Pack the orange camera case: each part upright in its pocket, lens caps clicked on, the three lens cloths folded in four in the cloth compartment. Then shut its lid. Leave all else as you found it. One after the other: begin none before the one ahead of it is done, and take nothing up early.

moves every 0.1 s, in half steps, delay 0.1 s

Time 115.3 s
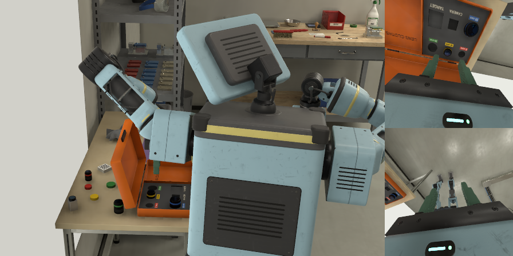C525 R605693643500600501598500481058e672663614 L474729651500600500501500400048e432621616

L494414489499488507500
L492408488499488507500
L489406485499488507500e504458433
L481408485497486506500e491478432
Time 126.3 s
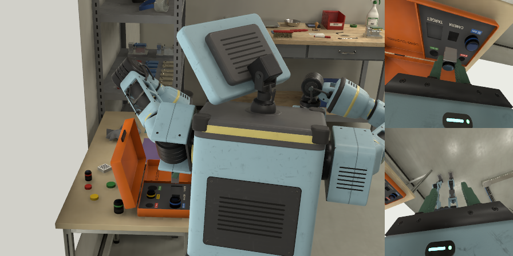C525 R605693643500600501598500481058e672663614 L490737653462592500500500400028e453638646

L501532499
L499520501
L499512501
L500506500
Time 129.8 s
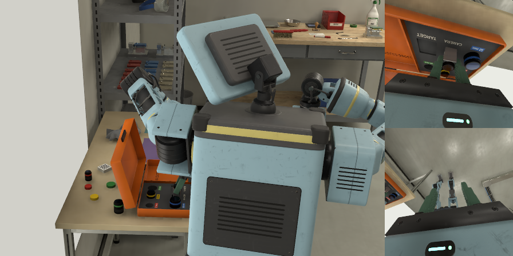C525 R605693643500600501598500481058e672664614 L492753652463593500500500400028e459647651

L494498500
L496502499
L499506499
L500508500
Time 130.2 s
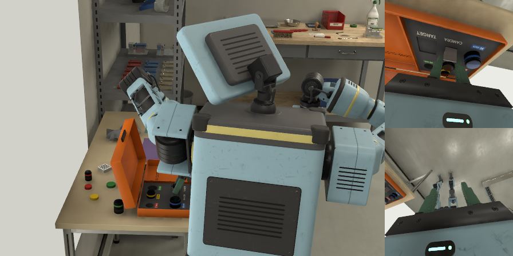C525 R605693643500600501598500481058e672663614 L491753652463593500500500400028e458647651

L501508501
L501510501
hold
hold
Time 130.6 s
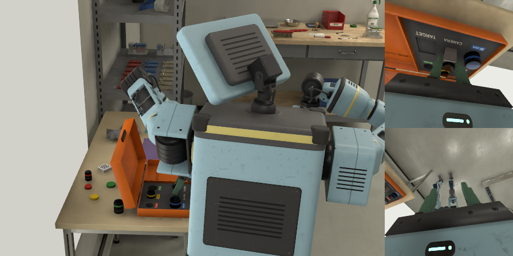C525 R605693643500600501598500481058e672663614 L491753652462593500500500400028e458647651

L501500501
hold
hold
L500500500
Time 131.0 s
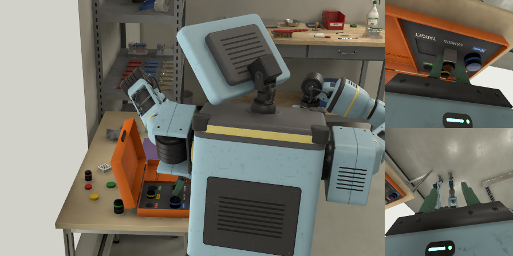C525 R605693643500600501598500481058e672663614 L491754652462593500500500400028e458648652

L500502500
L501506501
L503508500
L501510499
L501512499
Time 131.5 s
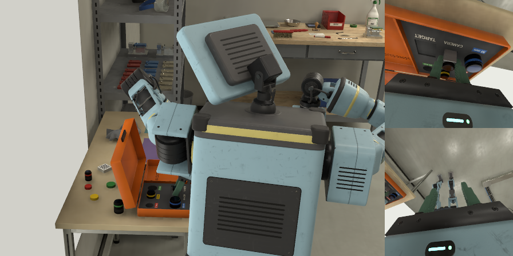C525 R605693643500600501598500481058e672663614 L491756652462593500500500400028e459648652

L503512500
L501508501
L501506501
hold
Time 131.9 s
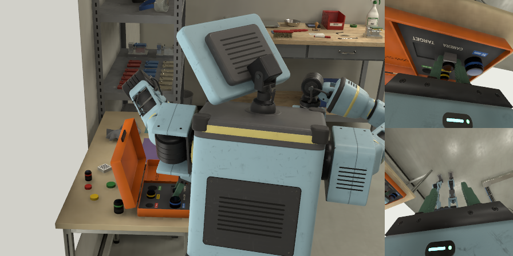C525 R605693643500600501598500481058e672663614 L491758652462593500500500400028e460650653

hold
hold
L503500500500500500512
hold
hold
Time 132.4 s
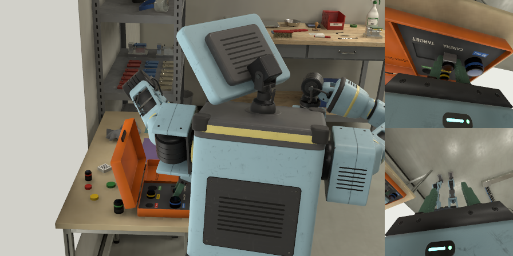C525 R605693643500600501598500481058e672663614 L491758652462592500500500400036e460650653

hold
hold
hold
hold
hold
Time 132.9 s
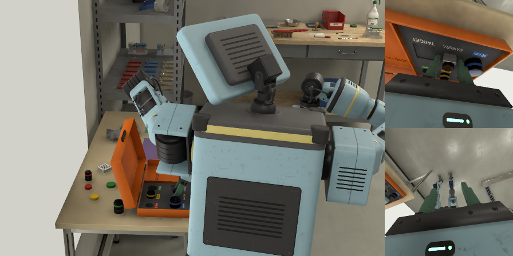C525 R605693643500600501598500481058e672663614 L491758652462593500500500400040e460650653

hold
L499496499
L499490499
L500480500
L499470501
L494458500
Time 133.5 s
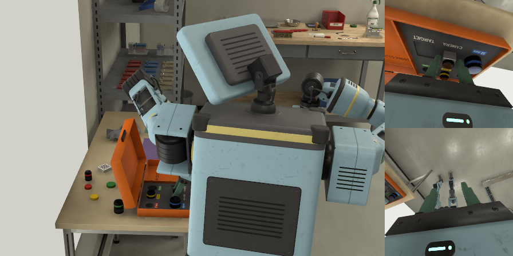C525 R605693643500600501598500481058e672663614 L491756652462593500500500400040e459649652

L487450499e468470476
L480446498
L477446498
L476452497
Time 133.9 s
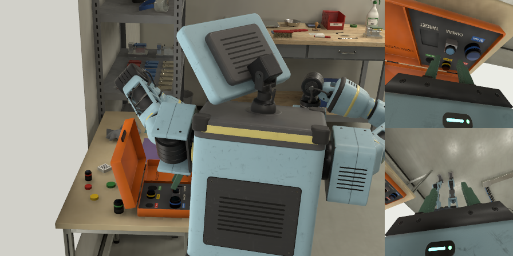C525 R605693643500600501598500481058e672663614 L489745652463593500500500400040e453642647

L480456498
L487468499
L492480500
L496490499
